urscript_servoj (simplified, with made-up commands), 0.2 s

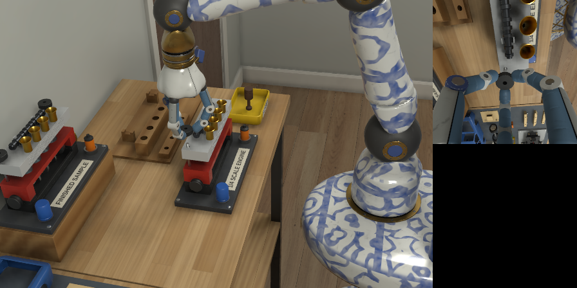R joints -8 10 10 91 -2 79 -127, 460 119 176, 0 0 -100, -82 58 0, 24, tips 0 -20 146, 17 10 145, -18 10 145. Torso joints 429. Base. Camera 105 1057 872, 24 -77 -60, -96 -26 -5
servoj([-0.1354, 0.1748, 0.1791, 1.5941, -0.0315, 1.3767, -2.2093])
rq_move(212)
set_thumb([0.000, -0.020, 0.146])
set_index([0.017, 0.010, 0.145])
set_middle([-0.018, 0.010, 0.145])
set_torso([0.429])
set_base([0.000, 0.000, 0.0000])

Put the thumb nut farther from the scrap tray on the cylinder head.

servoj([-0.1323, 0.1786, 0.1784, 1.6392, -0.0324, 1.3278, -2.2108])
rq_move(239)
set_thumb([0.000, -0.014, 0.144])
set_index([0.010, 0.006, 0.142])
set_middle([-0.010, 0.006, 0.142])
